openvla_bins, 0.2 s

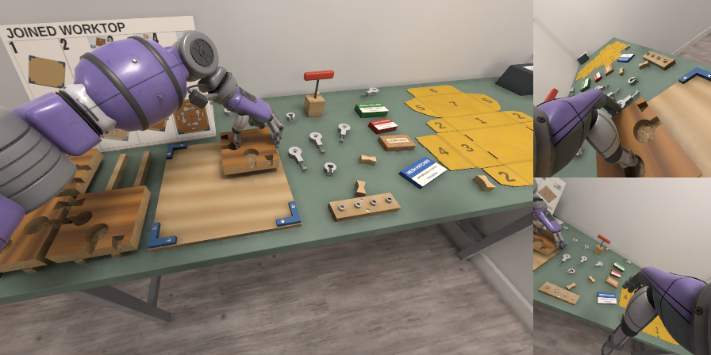R 377 -64 182, 0 66 75, -2 -75 66, 96, tips 15 -12 123, 21 106 124, 4 106 125, -13 107 122. L -25 -84 507, 0 67 74, -98 13 -12, 76, tips 16 -2 125, 23 -94 125, 6 -93 125, -10 -43 55. Base. Head -11 49. Camera 378, 0 -66 -75

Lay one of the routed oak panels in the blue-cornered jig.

128 128 128 128 128 128 255 128 128 128 128 128 128 128 128 128 128 128 128 128 129 129 128 129 129 162 128 128 128 128 128 128 128 128 128 128 128 128 128 128 128 128 128
